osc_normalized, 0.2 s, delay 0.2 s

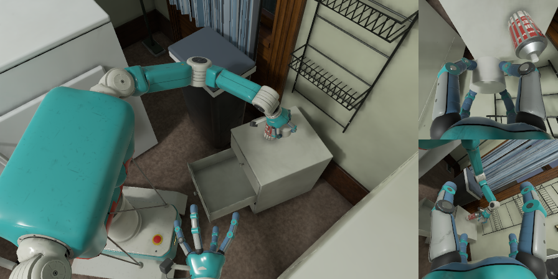R 436 -118 702, -13 99 -7, 95 14 29, 126, tips 0 -73 123, 72 0 123, 0 72 123, -72 0 123. L 665 348 442, 44 13 -89, -80 51 -32, 54, tips 0 33 122, 34 0 122, 0 -34 122, -33 0 122. Camera 500 -302 1369, -11 52 -85, 99 13 -5

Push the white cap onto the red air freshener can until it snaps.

[0.000, 0.000, 0.000, 0.000, 0.000, 0.000, -1.00, 0.000, 0.000, 0.000, 0.000, 0.000, 0.000, 0.000, 0.000, 0.000, 0.000, 0.000, 0.000, -0.066, 0.205, -0.008, -0.007, 0.015, 0.000, 0.39, 0.000, 0.000, 0.000, 0.000, 0.000, 0.000, 0.000, 0.000, 0.000, 0.000, 0.000, 0.000]
